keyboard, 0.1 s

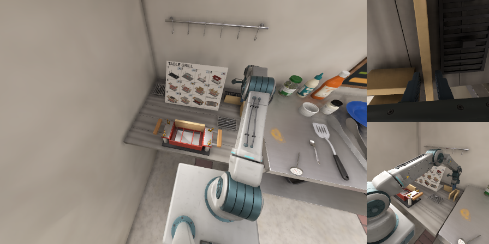R 443 658 672, 12 99 -3, 25 -1 97, 26. Base. Camera 719, 0 82 57, 100 0 0

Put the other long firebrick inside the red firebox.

> x26
